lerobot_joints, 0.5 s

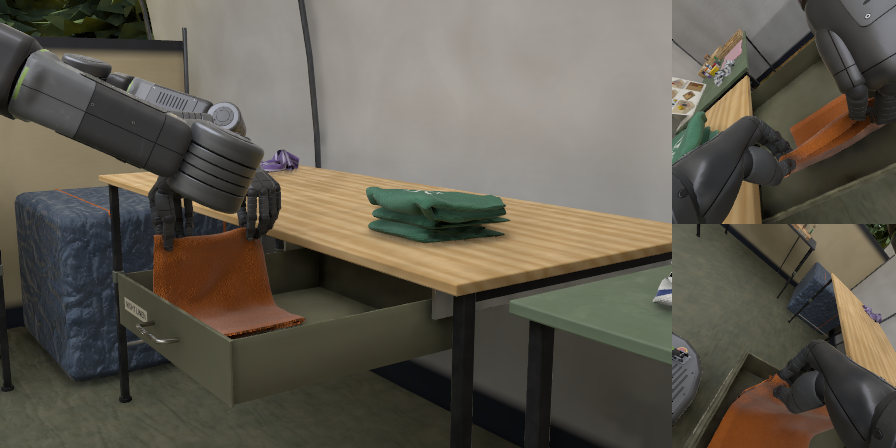R joints 67 26 -78 107 71 -60 -10, 385 48 794, 0 0 -100, 7 100 0, 0, tips 15 35 124, 21 49 125, 4 50 127, -13 48 122, -28 49 109. L joints 90 26 -103 72 121 -48 -56, 551 49 794, 0 0 -100, -7 100 0, 0, tips 19 -39 124, 23 -56 126, 5 -53 126, -13 -47 122, -28 -49 109. Torso joints 232. Base. Camera -80 -1216 1062, 54 83 -18, 84 -55 0
{"right_j1.pos": 66.9, "right_j2.pos": 25.6, "right_j3.pos": -77.9, "right_j4.pos": 106.9, "right_j5.pos": 71.1, "right_j6.pos": -59.8, "right_j7.pos": -10.3, "right_grip.pos": 0, "right_thumb_x.pos": 15.0, "right_thumb_y.pos": 35.0, "right_thumb_z.pos": 124.1, "right_index_x.pos": 20.9, "right_index_y.pos": 48.6, "right_index_z.pos": 125.1, "right_middle_x.pos": 4.1, "right_middle_y.pos": 49.5, "right_middle_z.pos": 126.7, "right_ring_x.pos": -13.0, "right_ring_y.pos": 47.6, "right_ring_z.pos": 122.1, "right_little_x.pos": -28.0, "right_little_y.pos": 49.1, "right_little_z.pos": 109.3, "left_j1.pos": 90.2, "left_j2.pos": 26.0, "left_j3.pos": -103.1, "left_j4.pos": 71.6, "left_j5.pos": 121.2, "left_j6.pos": -48.0, "left_j7.pos": -55.7, "left_grip.pos": 0, "left_thumb_x.pos": 18.5, "left_thumb_y.pos": -39.0, "left_thumb_z.pos": 123.8, "left_index_x.pos": 22.6, "left_index_y.pos": -55.6, "left_index_z.pos": 126.4, "left_middle_x.pos": 5.3, "left_middle_y.pos": -53.2, "left_middle_z.pos": 125.8, "left_ring_x.pos": -12.5, "left_ring_y.pos": -47.3, "left_ring_z.pos": 121.8, "left_little_x.pos": -27.6, "left_little_y.pos": -48.9, "left_little_z.pos": 109.2, "t1.pos": 232.2, "forward.pos": 0.0, "left.pos": 0.0, "turn_left.pos": 0.0}

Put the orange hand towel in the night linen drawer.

{"right_j1.pos": 65.5, "right_j2.pos": 22.8, "right_j3.pos": -79.1, "right_j4.pos": 104.2, "right_j5.pos": 68.7, "right_j6.pos": -58.4, "right_j7.pos": -10.1, "right_grip.pos": 0, "right_thumb_x.pos": 21.4, "right_thumb_y.pos": 77.5, "right_thumb_z.pos": 99.5, "right_index_x.pos": 18.2, "right_index_y.pos": 24.4, "right_index_z.pos": 112.0, "right_middle_x.pos": 5.2, "right_middle_y.pos": 34.5, "right_middle_z.pos": 118.1, "right_ring_x.pos": -12.9, "right_ring_y.pos": 48.0, "right_ring_z.pos": 121.8, "right_little_x.pos": -27.9, "right_little_y.pos": 49.8, "right_little_z.pos": 109.3, "left_j1.pos": 88.9, "left_j2.pos": 27.4, "left_j3.pos": -104.1, "left_j4.pos": 70.9, "left_j5.pos": 122.5, "left_j6.pos": -47.3, "left_j7.pos": -59.1, "left_grip.pos": 0, "left_thumb_x.pos": 21.3, "left_thumb_y.pos": -79.7, "left_thumb_z.pos": 99.7, "left_index_x.pos": 18.3, "left_index_y.pos": -28.0, "left_index_z.pos": 112.4, "left_middle_x.pos": 5.1, "left_middle_y.pos": -39.1, "left_middle_z.pos": 118.5, "left_ring_x.pos": -12.4, "left_ring_y.pos": -48.1, "left_ring_z.pos": 121.4, "left_little_x.pos": -27.7, "left_little_y.pos": -48.9, "left_little_z.pos": 109.2, "t1.pos": 232.5, "forward.pos": 0.0, "left.pos": 0.2, "turn_left.pos": 0.0}
